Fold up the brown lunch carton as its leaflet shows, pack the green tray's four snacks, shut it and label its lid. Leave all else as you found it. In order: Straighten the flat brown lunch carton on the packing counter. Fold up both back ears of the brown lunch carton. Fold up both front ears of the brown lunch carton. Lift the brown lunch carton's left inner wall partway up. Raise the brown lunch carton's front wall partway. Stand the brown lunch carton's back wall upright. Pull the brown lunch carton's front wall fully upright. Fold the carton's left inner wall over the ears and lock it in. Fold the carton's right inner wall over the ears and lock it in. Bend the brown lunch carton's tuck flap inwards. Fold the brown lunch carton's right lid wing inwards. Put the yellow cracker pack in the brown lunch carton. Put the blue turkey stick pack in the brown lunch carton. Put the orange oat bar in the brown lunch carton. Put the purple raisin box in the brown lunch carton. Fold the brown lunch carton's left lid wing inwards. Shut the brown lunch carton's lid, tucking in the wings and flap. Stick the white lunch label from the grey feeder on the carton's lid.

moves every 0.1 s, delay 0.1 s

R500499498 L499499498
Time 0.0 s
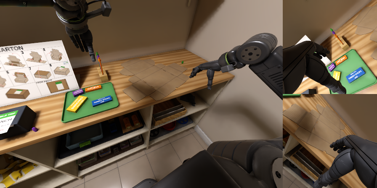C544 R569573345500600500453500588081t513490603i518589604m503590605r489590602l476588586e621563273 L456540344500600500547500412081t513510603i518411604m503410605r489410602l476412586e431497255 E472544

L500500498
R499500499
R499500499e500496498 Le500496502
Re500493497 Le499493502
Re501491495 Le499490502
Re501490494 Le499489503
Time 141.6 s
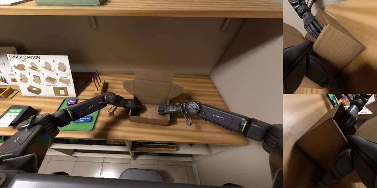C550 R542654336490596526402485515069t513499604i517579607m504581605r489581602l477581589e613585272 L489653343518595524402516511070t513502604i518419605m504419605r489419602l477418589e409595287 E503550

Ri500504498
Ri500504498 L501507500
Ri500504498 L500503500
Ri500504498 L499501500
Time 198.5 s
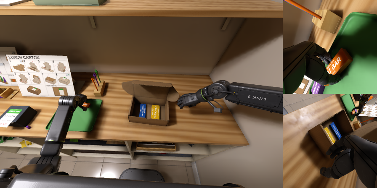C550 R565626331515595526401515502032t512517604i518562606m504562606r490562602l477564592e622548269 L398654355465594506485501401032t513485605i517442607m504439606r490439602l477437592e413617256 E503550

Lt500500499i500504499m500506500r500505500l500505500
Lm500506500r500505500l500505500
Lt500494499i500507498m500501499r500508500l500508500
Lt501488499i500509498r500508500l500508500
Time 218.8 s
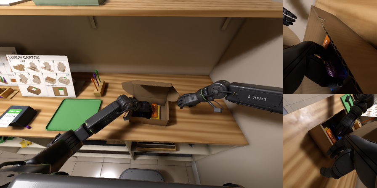C550 R565625331515595526401515502032t512517604i518562606m504562606r490562602l477564592e622548269 L506651341504590544400500508053t513496605i518430605m504430605r489434602l477434592e426614277 E503550

Lt500497500i500502500m500501500
Lt500501500i500499500m500499500r500499500l500499500
Lt500501500i500499500m500498500r500498500l500498500
Lt500502500i500498500m500498500r500497500l500497500
Lt500502500i500498500m500497500r500497500l500497500
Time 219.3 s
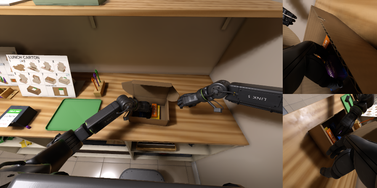C550 R565625331515595526401515502032t512517604i518562606m504562606r490562602l477564592e622548269 L506651341504590544400500508057t513498605i518429605m503428605r489433602l477432592e426614277 E503550

Lt500505500i500493500m500493500r500492500l500493500
Lt500510499i500489500m500488500r500483500l500486496
Lt500507500i500489500r501486500l500487496
Lr501490500
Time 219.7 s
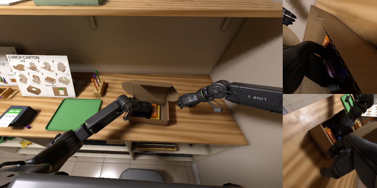C550 R565625331515595526401515502032t512517604i518562606m504562606r490562602l477564592e622548269 L506651341504590544400500508073t513505604i518420606m503419606r489421602l477422590e426614277 E503550

Ll499496498
Lt500499500
L499498499
L499494499
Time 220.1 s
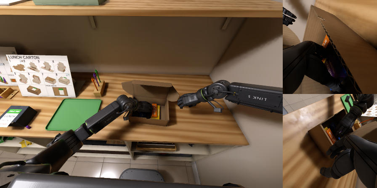C550 R565625331515595526401515502032t512517604i518562606m504562606r490562602l477564592e622548269 L506651341504590544400500508079t513506604i518415605m503416606r490415602l477417589e426614277 E503550

L499486499
L499472497
L498460494500499500500
L496452493499498497500
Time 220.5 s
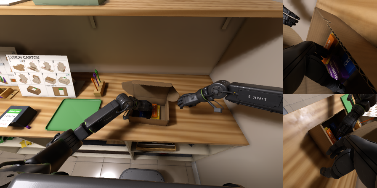C550 R565625331515595526401515502032t512517604i518562606m504562606r490562602l477564592e622548269 L506645340504590544400500508079t513506604i518415605m503415605r490415602l477418589e425613278 E503550

L493452493496497494500
L489462495493495489500
L485475498491493486500
L482486500490491484500e483500487
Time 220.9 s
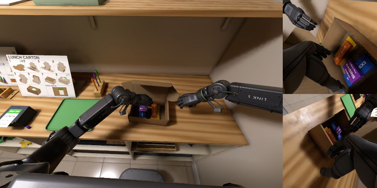C550 R565625331515595526401515502032t512517604i518562606m504562606r490562602l477564592e622548269 L504629338510591539400509503079t513506604i518415605m503415605r490415602l477418589e421611278 E503550

L482492500490491482500e483501484
L482494500490491482500
L482495500490491482500
L482495500489491482500
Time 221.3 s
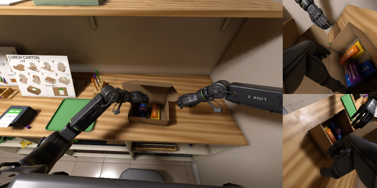C550 R565626331515595526401515502032t512517604i518562606m504562606r490562602l477564592e622548269 L498627338525592530405529490079t513506604i518415605m503415605r490415602l477418589e415612272 E503550

L482496500489491482500
L482496500489491483500
L483496500490491483500
L483496500490491483500
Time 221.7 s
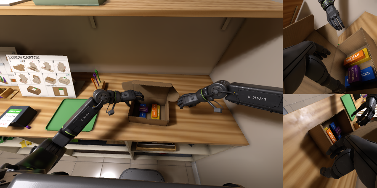C550 R565626331515595526401515502032t512517604i518562606m504562606r490562602l477564592e622548269 L493625338542588521415547475079t513506604i518415605m503415605r490415602l477418589e412613265 E503550

L483496500490491482500
L483496500490491482500
L483496500490491482500
L483496499489491483500
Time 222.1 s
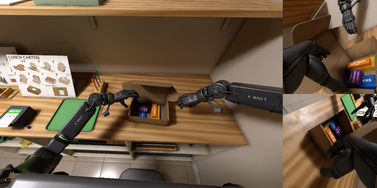C550 R565626331515595526401515502032t512517604i518562606m504562606r490562602l477564592e622548269 L487623339559579516431560459079t513506604i518415605m503415605r490415602l477418589e411616258 E503550

L483496499489491482500
L484496499489491482500
L484497499490491482500
L484497499490491483500
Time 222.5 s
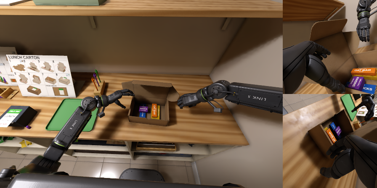C550 R565626331515595526401515502032t512517604i518562606m504562606r490562602l477564592e622548269 L482621339573567514450566444079t513506604i518415605m503415605r490415602l477418589e412618252 E503550

L484497499490491483500
L484496500489490483500
R496500498 L485496501488490483500
R480502494500503501500 L487494504488490484500
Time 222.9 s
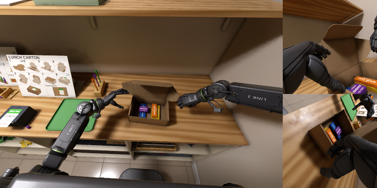C550 R565626331515595526401515502032t512517604i518562606m504562606r490562602l477564592e622548269 L476620339584552515472566431079t513506604i518415605m503415605r490415602l477418589e414620246 E503550

R462505490500506503500e492504515 L488494506487489486500e505504491
R448507488500508505500e488508520 L489493509486488487500e501501494
R445510488500508505500e485512524 L490492510486488488500
R456520492500506503500e484518524 L492492512485487489500
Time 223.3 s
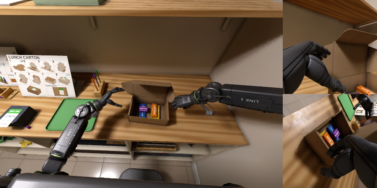C550 R552628329514596525401512509032t512517604i518562606m504562606r490562602l477563592e618550276 L472617342590539520493557418079t513506604i518415605m503415605r490415602l477418589e414620243 E503550

R470532497500504500500e484526521 L495490513485488490500e474484509
R485540502500502498500e486533516 L498487513486489490500e442457526
R494542505500501496500e487532512 L496489513485489491500e430436538
R499540505500501496500 L491493513484487491500e438430541
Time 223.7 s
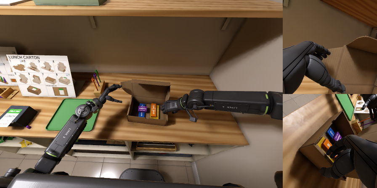C550 R542639328515596524402512514032t512517604i518562606m504562606r490562602l477564592e613560282 L472613347591532526511541410079t513506604i518415605m503415605r490415602l477418589e398608250 E503550

R500536504500500496500 L488494513483486491500e460441536
R501527502e492521503 L489493513483486491500e477456530
R502519500e496518499 L491492513483487492500e487468524
R502513499 L493492513484487492500e494478520
